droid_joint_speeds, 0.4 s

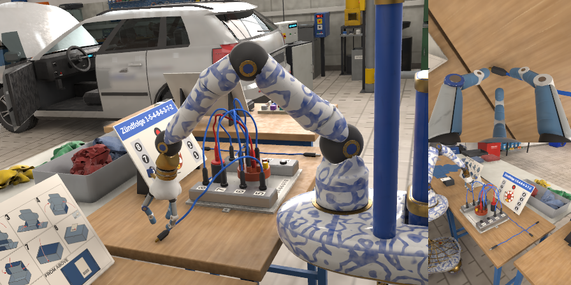R joints -38 38 -26 104 20 30 152, 555 132 886, 22 -4 -97, -85 -50 -17, 42, tips 0 -29 147, 25 14 146, -25 14 146. Torso joints 542. Base. Camera -121 1181 1496, 40 -87 -30, -91 -39 -9

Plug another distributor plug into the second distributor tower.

[0.02, 0.07, 0.02, -0.02, 0.04, -0.04, 0.00, 0.71, 0.000, 0.000, 0.000, 0.000, 0.000, 0.000, 0.000, 0.000, 0.000, 0.000, 0.000, 0.000, 0.000]
